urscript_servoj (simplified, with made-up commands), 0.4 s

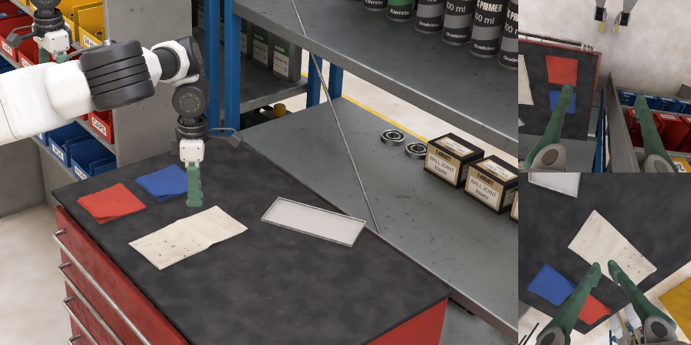R joints 138 40 -129 95 -69 19 -2, 566 -378 89, 0 0 -100, -60 -80 0, 14. L joints 164 -3 -124 105 -40 44 -158, 434 -2 227, 0 0 -100, 0 100 0, 124. Torso joints 530. Camera -195 -1588 1043, 52 67 -53, 80 -60 2
right: servoj([2.4104, 0.7038, -2.2460, 1.6610, -1.2010, 0.3392, -0.0325])
right: rq_move(225)
left: servoj([2.8574, -0.0528, -2.1585, 1.8326, -0.6920, 0.7627, -2.7653])
left: rq_move(0)
set_torso([0.530])

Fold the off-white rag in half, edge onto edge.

right: servoj([2.5007, 0.7356, -2.2475, 1.8843, -1.2012, 0.3334, -0.3755])
left: servoj([2.8567, -0.0531, -2.1591, 1.8328, -0.6917, 0.7612, -2.7653])
